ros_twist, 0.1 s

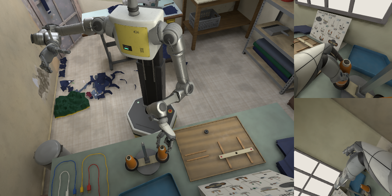R 532 -183 607, 23 97 8, 97 -22 -5, 104, tips 9 -10 133, 25 112 135, 7 113 135, -11 113 131. L 611 357 142, 68 -13 -72, -17 -99 1, 24, tips 14 -21 134, 16 -75 135, 7 -48 68, -11 -47 60. Base. Camera 965 495 1104, -54 -29 -79, -37 92 -9

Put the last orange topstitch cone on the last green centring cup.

right_twist: {linear: {x: 0.000, y: 0.000, z: 0.000}, angular: {x: 0.00, y: 0.00, z: 0.00}}
right_gripper: {position: 0.104}
right_thumb: {thumb_x: 0.000, thumb_y: 0.000, thumb_z: 0.000}
right_index: {index_x: 0.000, index_y: 0.000, index_z: 0.000}
right_middle: {middle_x: 0.000, middle_y: 0.000, middle_z: 0.000}
right_ring: {ring_x: 0.000, ring_y: 0.000, ring_z: 0.000}
left_twist: {linear: {x: 0.001, y: 0.001, z: -0.037}, angular: {x: 0.00, y: 0.00, z: 0.00}}
left_gripper: {position: 0.009}
left_thumb: {thumb_x: 0.000, thumb_y: 0.000, thumb_z: 0.000}
left_index: {index_x: 0.000, index_y: 0.000, index_z: 0.000}
left_middle: {middle_x: 0.000, middle_y: 0.000, middle_z: 0.000}
left_ring: {ring_x: 0.000, ring_y: 0.000, ring_z: 0.000}
cmd_vel: {linear: {x: 0.000, y: 0.000}, angular: {z: 0.00}}
